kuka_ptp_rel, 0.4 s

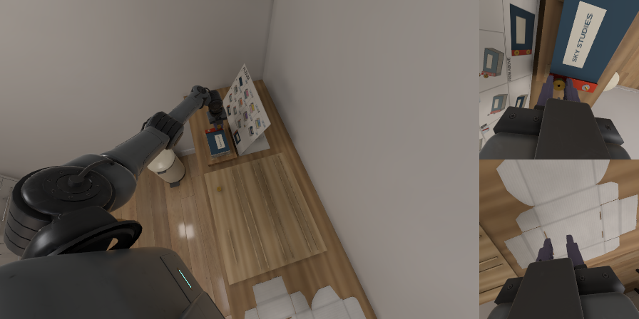R joints -54 3 8 134 15 -78 17, 139 -358 160, 3 -20 -98, -55 -82 15, 30. L joints 38 33 1 25 -51 -58 -89, 512 550 98, 0 0 -100, -92 39 0, 24. Torso joints 652. Base. Head 47 66. Camera 201 43 942, 28 30 -91, 73 -68 0

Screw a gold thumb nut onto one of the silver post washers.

R: PTP_REL {A1 -0.08, A2 0.17, A3 -0.15, A4 0.13, A5 0.10, A6 -0.08, A7 0.14}
L: PTP_REL {A1 3.88, A2 1.63, A3 -9.89, A4 -4.79, A5 -3.14, A6 7.49, A7 -43.29}
L: GRIP(12.5)
